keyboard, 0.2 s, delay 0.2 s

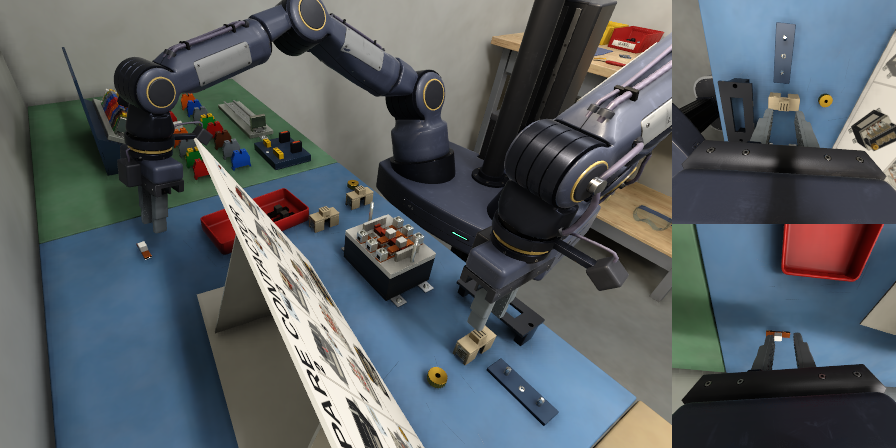R -292 416 528, -13 98 -16, 75 -1 -66, 27. L 219 396 332, 0 100 0, -84 0 -55, 31. Camera 479, 3 61 79, 100 -5 0

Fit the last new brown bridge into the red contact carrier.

R> a1 f1 s1 e1
